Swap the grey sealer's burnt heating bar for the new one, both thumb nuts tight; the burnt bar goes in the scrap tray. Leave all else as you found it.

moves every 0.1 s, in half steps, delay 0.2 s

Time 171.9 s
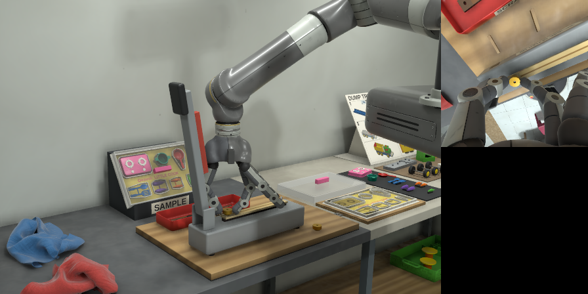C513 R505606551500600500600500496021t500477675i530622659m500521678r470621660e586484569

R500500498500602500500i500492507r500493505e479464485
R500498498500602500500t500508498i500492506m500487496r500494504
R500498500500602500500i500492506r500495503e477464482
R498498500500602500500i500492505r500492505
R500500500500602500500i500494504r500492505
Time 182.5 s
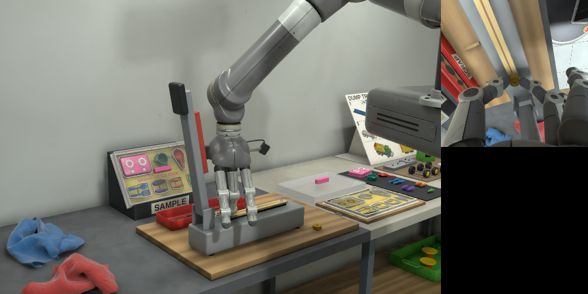C513 R505606551500600500511500401018t500478675i530605671m500520678r470608670e577470562

hold
Ri500495502r500508495
R498500500500496500500t500504499i500500501m500493498r500504498
R498500500500492500500t500499500i500503499m500499500r500499501
R500498500500468500500t500498500m500501500
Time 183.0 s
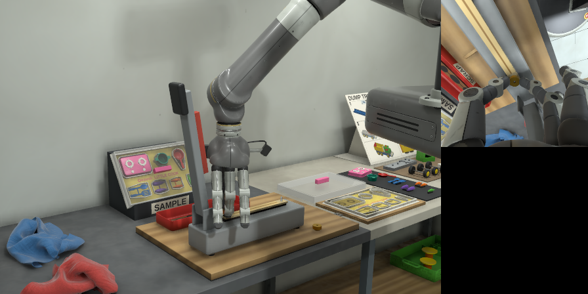C513 R505606551500600500508500400018t500478675i530597675m500520678r470602674e577470562

R500500500500428500500t500497500m500503500
R500500500500402500500e526538522
R500500500500396500500t500498500i500502499m500502500r500503498
R502500502500398500500i500511493m500502500r500510494e528538520
R500500500500398500500t500498500i500516490r500517489
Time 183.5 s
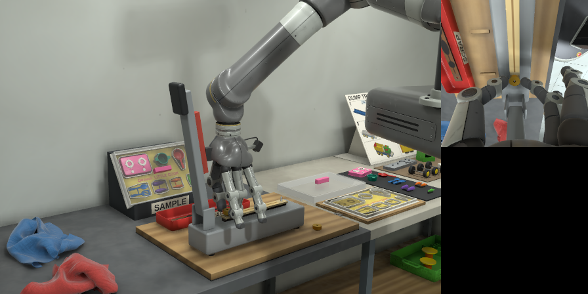C513 R505606551500600500569500428025t500475675i530600674m500523678r470598676e582476566

R500500500500398500500i500516489r500521485e521540515
R500500500500398500500i500514490r500514489
R500500500500410500500i500509492r500506495
R500500500500450500500i500506495r500505496e511520506
Ri500502498
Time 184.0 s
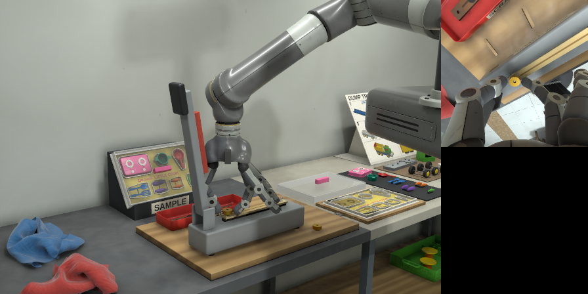C513 R505606551501600500599499515028t500473675i530623659m500525678r470615665e587486569

Ri500505496
Rr500505496
Rt500504500i500503497m500495500r500507494
R500500500500506500500
R500500500500512500500r500504496
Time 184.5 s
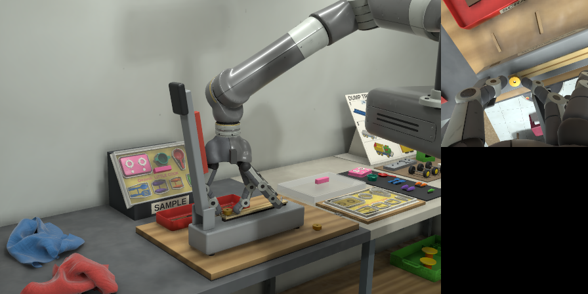C513 R505606551500600500598500520025t500474675i530625657m500523678r470622660e588487570

R500500500500516500500t500499500m500498499
R500500500500528500500t500502500i500497503m500494498r500499500
R500500500500562500500t500505498i500493506m500489496r500497502e489480494
R500500498500590500500t500508497i500493506m500486495r500495504
R500498498500600500500i500492506r500494504e477464486
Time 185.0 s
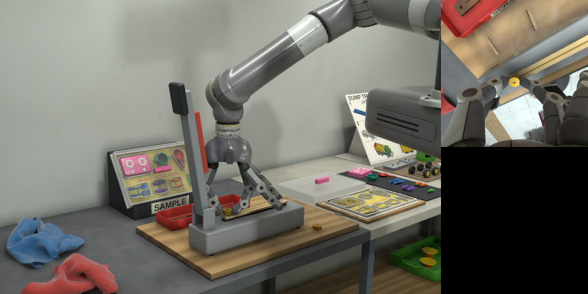C513 R505606551500600500598500481019t500477675i530621660m500519678r470616664e586484569

R500498498500602500500t500508498i500492506m500486495r500496503
R498498498500604500500i500492506r500497502e477464484
R498498498500602500500i500492505
R498498500500602500500i500492505e476464480
R498498500500590500500i500492505r500502499
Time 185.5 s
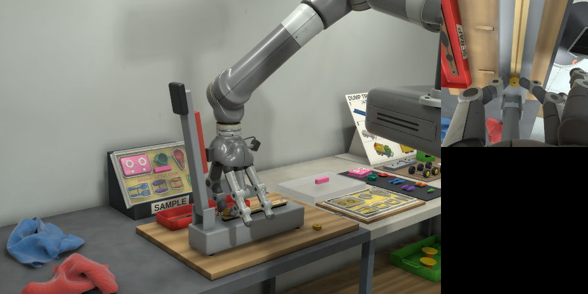C513 R505606551500600500547500412018t500478675i530610668m500519678r470607671e580474564

R498498500500550500500i500492505
Ri500492504
hold
hold
R498500500500494500500t500505498m500491497
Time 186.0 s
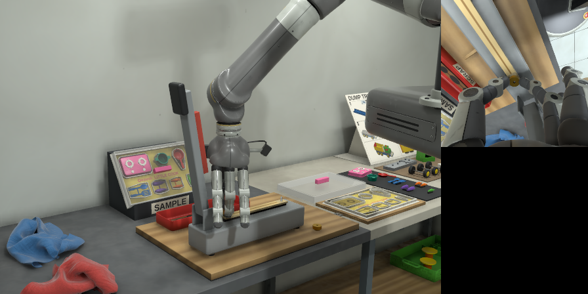C513 R505606551500600500507500400018t500478675i530598675m500519678r470608670e577469561

R498500500500482500500t500501500i500501500m500498500
R498500500500446500500t500499500i500502499m500501500e517524515
R498500500500410500500t500497500m500502500
R500500502500396500500t500497500m500503500
R502500502500396500500e530538521
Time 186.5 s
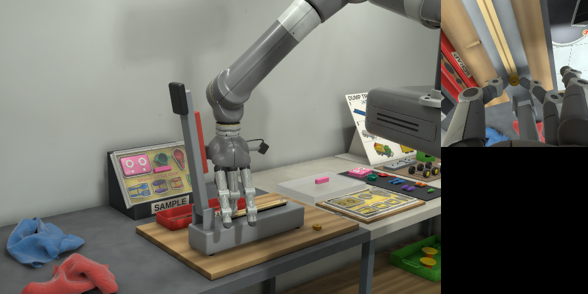C513 R505606551500600500545500410022t500476676i530599674m500521678r470608670e579474564

R500500500500396500500
R500500500500398502500i500508496m500501500r500505496e525538516
R500500500500398502500t500499500i500515491m500501500r500509494
R502500500500400500500i500516490m500501500r500509493e520540513
R500500500500430500500i500515489m500501500r500511491
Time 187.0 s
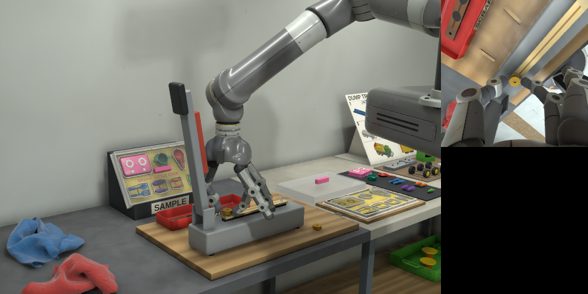C513 R505606551500600500599500489026t500474676i530607671m500524678r470612667e586484569

R500502500500472500500t500499500i500511491r500509493
Ri500508493
Rr500503497
Rt500501500i500503498m500498500r500501499
R500500500500504500500t500505500m500495500r500501499
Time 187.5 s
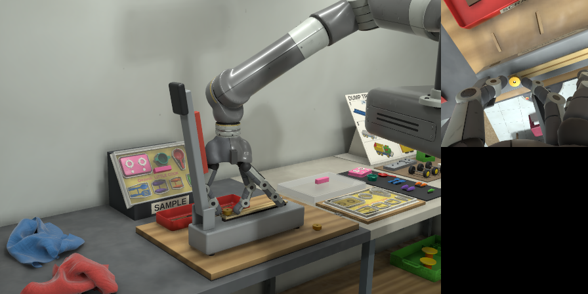C513 R505606551500600500598500521028t500473676i530623658m500525678r470624658e588488570

R500498500500510500500
R500498500500516500500
R500500500500518500500t500502499i500499501m500495498r500499501
R500500500500544500500t500505498i500496504m500490496r500494505
R500500500500578500500t500508497i500492507m500485494r500493506e486476492
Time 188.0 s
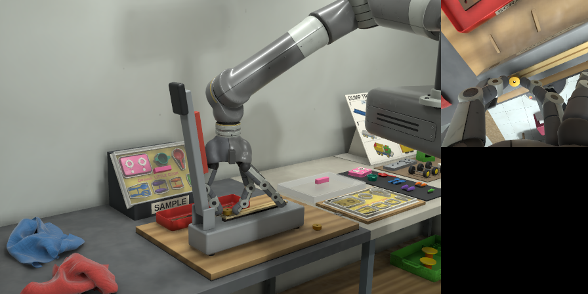C513 R505606551500600500599500511021t500477676i530625657m500521678r470625657e587486569

R500500500500596500500i500491507r500492506
R500498500500602500500t500508497i500492507m500486495r500492506e479462485
R500498500500602500500i500492506r500492506
R498498500500602500500i500492505r500492505e477466484
R498498500500602500500i500492505r500492505
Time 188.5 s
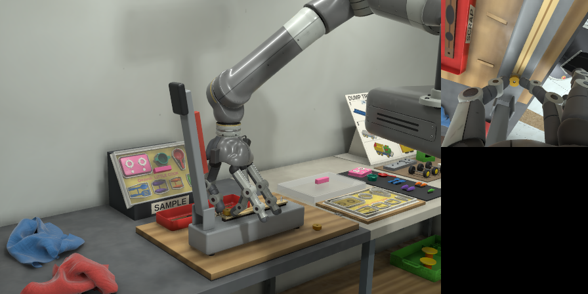C513 R505606551500600500571500430018t500478675i530614666m500519678r470613666e582477566

R500498500500602500500i500493504r500492505
R500498500500572500500i500492504r500492505e483476485
R500498500500528500500i500493504r500492505
Ri500493503r500493503
Ri500494503
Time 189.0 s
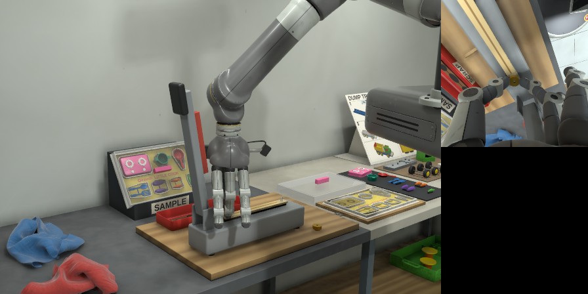C513 R505606551500600500507500400018t500478675i530601674m500519678r470600674e577470562

Rt500507498i500496502m500487496r500498501
R500498502500496500500t500503499i500501500m500494498r500501500
R500498502500490500500t500499500i500504498m500501500r500502499
R500500500500460500500t500498500m500502500
R500500500500420500500t500497500i500502499m500502500
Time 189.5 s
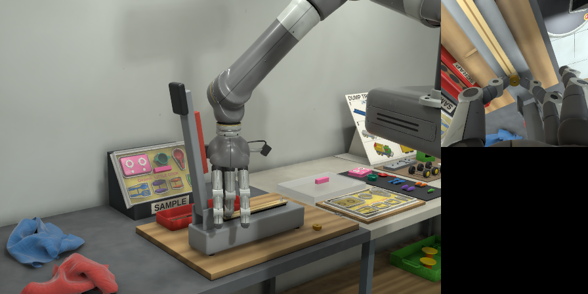C513 R505606551500600500511500401020t500478675i530598675m500521678r470598675e577470562

R500500500500400500500t500497500r500501500e530538523
R500500500500396500500
R500500500500398500500t500499500i500501499m500502500r500502499e525538518
R500500500500398500500i500512493r500512493
R500500500500398500500i500513492r500514492e523538514
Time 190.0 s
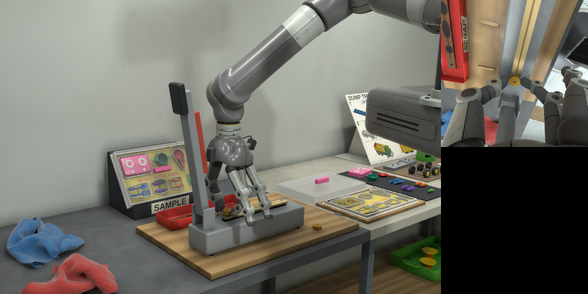C513 R505606551500600500585500447025t500474675i530600674m500523678r470600674e584480567

R500500500500398500500t500499501i500515490r500516489
R502502500500418500500i500512491r500512491
R500500498500460502500i500510492r500509492
R500500498i500507494m500501500r500507494
R500500500500500500500i500505496
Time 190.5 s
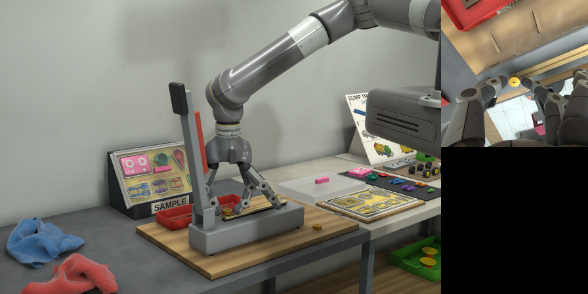C513 R505606551500600500598500522028t500473676i530621660m500524678r470620660e588487570

Rr500503498e502506502
hold
R502500502
R502500500500504500500t500501500m500498500
R500500500500508500500t500504499i500498502m500494498r500499501
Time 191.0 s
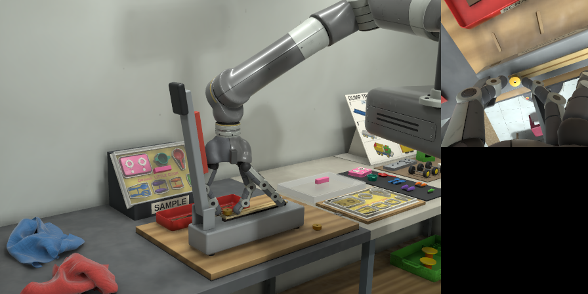C513 R505606551500600500598500521029t500473676i530625657m500525678r470625657e588488570

R500500500500514500500t500503500i500500499m500497500r500500499
R500500500500516500500t500502499i500499500m500497499
R500498500500534500500t500505499i500498502m500493498r500498501
R500498500500568500500t500509497i500496503m500486495r500496503e491476493
R500500498500594500500t500509497i500494505m500486495r500494505
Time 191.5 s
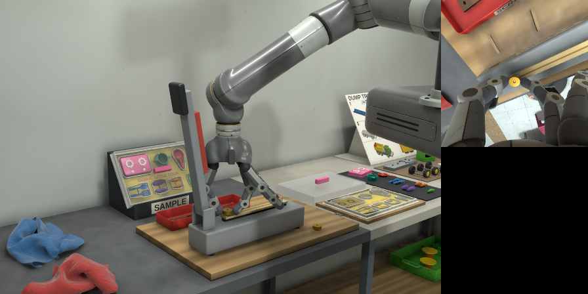C513 R505606551500600500600500503021t500476675i530620661m500521677r470620661e587485569

R500500498500602500500i500492506r500494504e475468486
R500500498500602500500i500492506r500496503
R500500500500602500500i500493505r500497502
R500498500500602500500i500494504r500495503e475466482
R498498500500602500500i500495503r500497502
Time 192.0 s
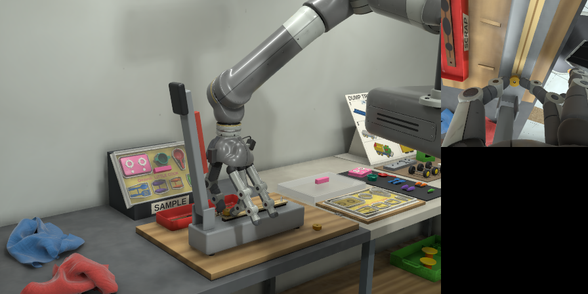C513 R505606551500600500560500420018t500478675i530611668m500520677r470611668e581475565

R498498500498582500500r500496502
R498498500500540500500i500497502r500496502
Ri500496502
Rr500495502
Ri500498501r500495502
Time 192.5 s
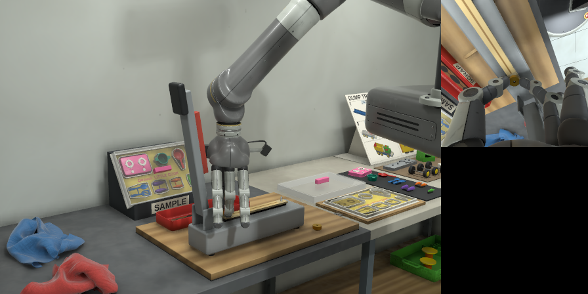C513 R505606551500600500507500400018t500478675i530603673m500520677r470603672e577469562

R500500500500496500500t500504499m500493498r500498501
R500500500500492500500t500501500i500502499m500499500r500503499
R498500500500470500500t500499500m500501500
R498500500500430500500t500497500m500503500e521532519
R500500500500402500500
R502500502500396500500e532540523
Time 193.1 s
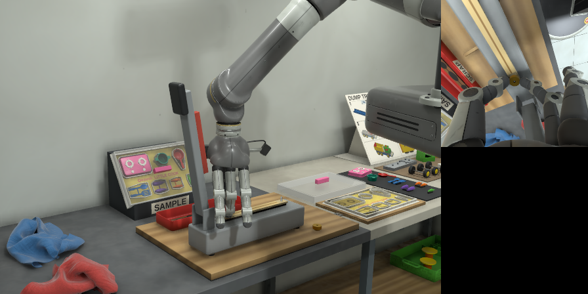C513 R505606551500600500534500406022t500476675i530604673m500522678r470603673e579473564

R500500500500398500500
R500500500500398500500t500499500i500509494m500501500r500509494e523538516
R500500500500398500500t500499500i500514491r500513491
R500500500500398500500t500499500i500514490m500501500r500514490e520538513
R500500500500408500500t500499500i500512491m500501500r500513490
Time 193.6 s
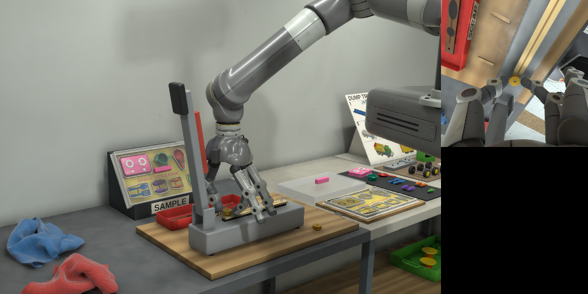C513 R505606551500600500595500468026t500475675i530608670m500523678r470607670e586483568

R500500500500448500500i500508493r500509493
R500500500500484500500i500506495r500506495
hold
hold
R502500500500508500500t500504500m500496500r500501499
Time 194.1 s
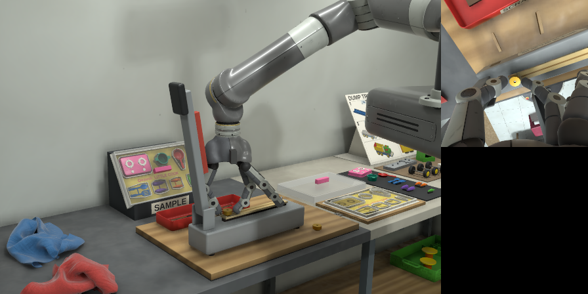C513 R505606551500600500598500522028t500474675i530624657m500524678r470624658e588487570

R502500500500514500500
R500500500500516500500m500496500e504500501
R500500500500522500500t500501500
R500500500500554500500t500504499i500498502m500493498r500496503
R500500500500586500500t500507498i500494505m500488496r500493506e484468491
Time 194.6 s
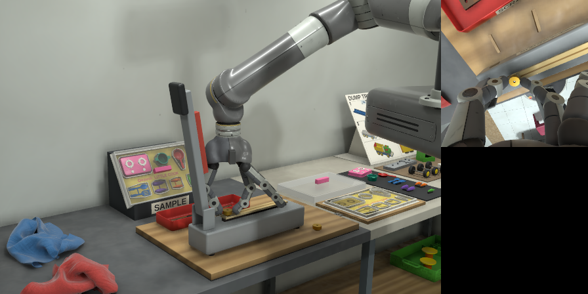C513 R505606551500600500599500511021t500477675i530625657m500521678r470624657e588487570

R500500500500600500500t500508497i500491508m500487495r500492506
R500498500500602500500t500509497i500492507m500486495r500492506e479464485
R500498498500602500500i500492506r500492506
R500498498500602500500i500492506r500492505e475464482
R498498500500602500500r500492505
